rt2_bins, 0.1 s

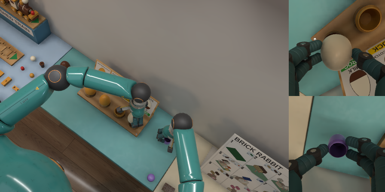R 529 -296 98, 5 2 -100, -39 92 0, 26, tips 0 -22 145, 12 21 147, -12 21 146. L 520 -120 98, -1 1 -100, 64 77 0, 43, tips 0 30 145, 12 -30 147, -12 -30 147. Base. Camera 102 -298 1216, 42 16 -89, 58 -80 13

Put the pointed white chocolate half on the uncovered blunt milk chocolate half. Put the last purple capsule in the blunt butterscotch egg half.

0 127 128 128 128 128 128 233 128 128 128 128 128 128 128 128 128 129 126 127 128 128 128 197 128 128 128 128 128 128 128 128 128 128 128 128
